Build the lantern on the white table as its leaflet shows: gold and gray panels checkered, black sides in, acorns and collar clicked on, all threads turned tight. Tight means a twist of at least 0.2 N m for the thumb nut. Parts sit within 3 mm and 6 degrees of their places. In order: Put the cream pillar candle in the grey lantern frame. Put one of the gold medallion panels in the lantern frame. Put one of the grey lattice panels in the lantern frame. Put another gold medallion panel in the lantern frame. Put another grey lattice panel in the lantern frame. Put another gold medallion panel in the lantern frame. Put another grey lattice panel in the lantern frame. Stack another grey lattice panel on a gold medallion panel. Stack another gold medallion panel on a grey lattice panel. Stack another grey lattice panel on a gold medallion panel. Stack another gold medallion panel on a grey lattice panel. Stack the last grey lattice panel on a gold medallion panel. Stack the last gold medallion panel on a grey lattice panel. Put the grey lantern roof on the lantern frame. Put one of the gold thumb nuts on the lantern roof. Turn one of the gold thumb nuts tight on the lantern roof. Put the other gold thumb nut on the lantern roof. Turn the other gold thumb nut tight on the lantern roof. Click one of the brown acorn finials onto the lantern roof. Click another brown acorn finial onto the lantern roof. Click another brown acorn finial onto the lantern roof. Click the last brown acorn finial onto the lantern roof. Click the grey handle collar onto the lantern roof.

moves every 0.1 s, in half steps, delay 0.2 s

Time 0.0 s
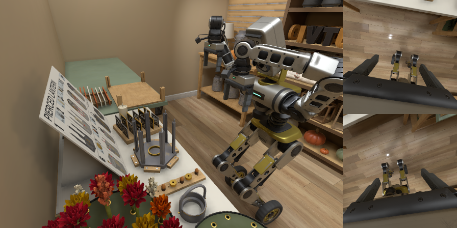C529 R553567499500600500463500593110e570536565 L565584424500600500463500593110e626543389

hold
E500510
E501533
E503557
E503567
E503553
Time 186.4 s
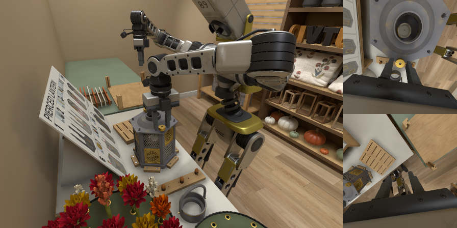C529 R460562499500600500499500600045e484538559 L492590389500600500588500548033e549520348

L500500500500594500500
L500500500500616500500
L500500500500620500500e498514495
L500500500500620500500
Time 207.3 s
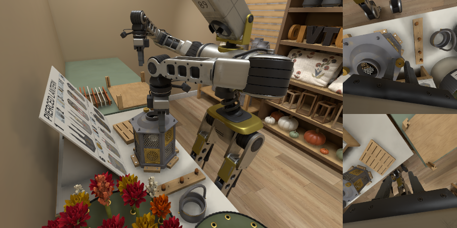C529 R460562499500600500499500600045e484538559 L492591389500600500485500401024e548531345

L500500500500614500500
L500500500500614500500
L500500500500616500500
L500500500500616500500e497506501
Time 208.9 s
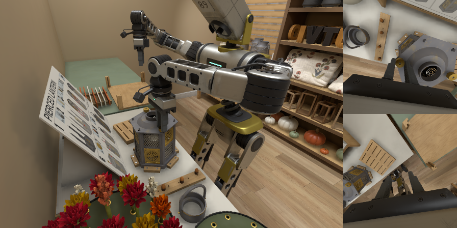C529 R460562499500600500499500600045e484538559 L492591389500600500453500588024e548537344

L500500500500522500500
L500500500500522500500
L500500500500524500500
L500500500500540500500
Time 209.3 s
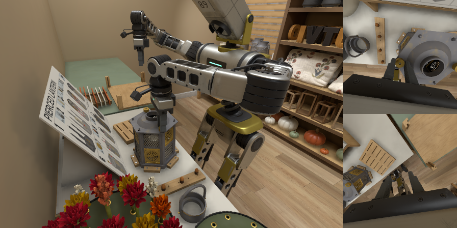C529 R460562499500600500499500600045e484538559 L492591389500600500470500595024e548537344

L500500500500556500500
L500500500500562500500
L500500500500562500500
L500500500500564500500
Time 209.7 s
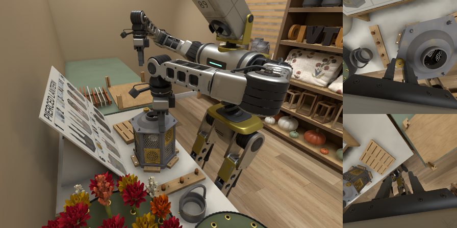C529 R460562499500600500499500600045e484538559 L492591389500600500502500600023e547538344

L500500500500484500500
hold
hold
hold
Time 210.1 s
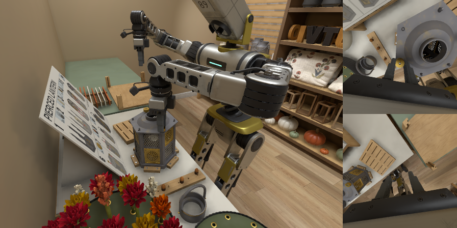C529 R460562499500600500499500600045e484538559 L492591389500600500513500599023e547539344

hold
L500500500500516500500
L500500500500532500500
L500500500500540500500
L500500500500538500500
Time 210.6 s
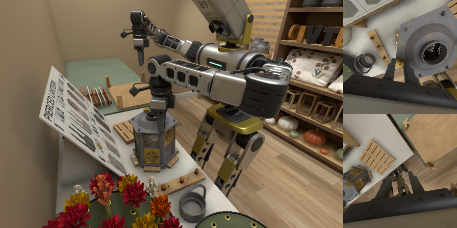C529 R460562499500600500499500600045e484538559 L492591389500600500516500599023e547539344

L500500500500526500500
hold
hold
L500498500500502500511
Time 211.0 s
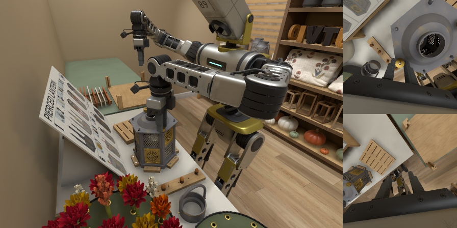C529 R460562499500600500499500600045e484538559 L492591389500600500538500592024e547540344

L500494500
L500474500
L505452498500498500500
L531438490500486500500e525464491
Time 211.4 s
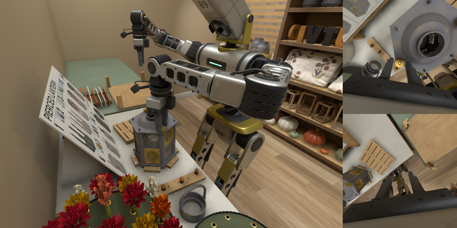C529 R460562499500600500499500600045e484538559 L492590389500600500539500592035e547540344

L556440481500474500495
L576486473500464500500
L584540471500460500500
L574582474501464498500
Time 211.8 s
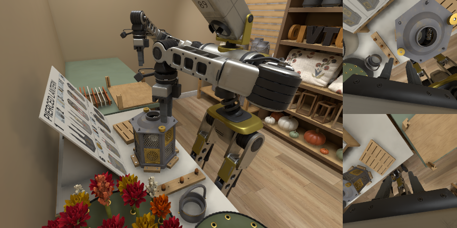C529 R460562499500600499499501600045e484538559 L498578387500600500530500595029e553534341

L561600481501470498500
L550608484501476498500
L544608486500478500497e543544487
L540604485500480500500e537538491
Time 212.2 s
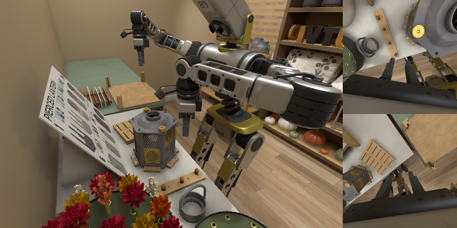C529 R460562499500600499499501600045e484538559 L513593382500600500504500600030e568541335

L534596489500484500500
L522580494500490500500
L511560497
L504536497
